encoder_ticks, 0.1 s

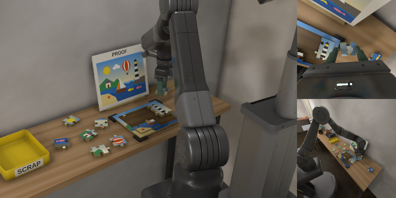R joints 16 49 72 -1 54 -57, 610 -232 62, 6 -3 -100, 66 -75 6, 58. Torso joints 418. Base. Camera -574 586 822, 73 -47 -49, -51 -86 5
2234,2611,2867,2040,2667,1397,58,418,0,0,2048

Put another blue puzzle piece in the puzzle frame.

2184,2562,2962,2035,2604,1245,52,418,0,0,2048
